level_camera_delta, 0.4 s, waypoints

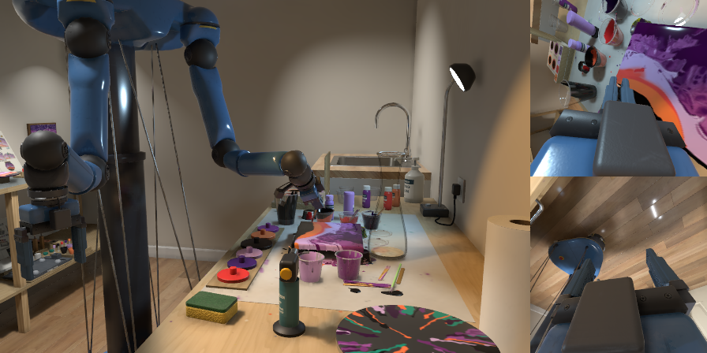R -413 294 791, 0 100 0, -58 0 -81, 94. L 170 297 1338, 40 66 64, 6 67 -74, 9. Base. Camera 426, 0 15 99, 100 1 0

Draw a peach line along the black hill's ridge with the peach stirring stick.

R500500500 L498500494499506499491 B500500500
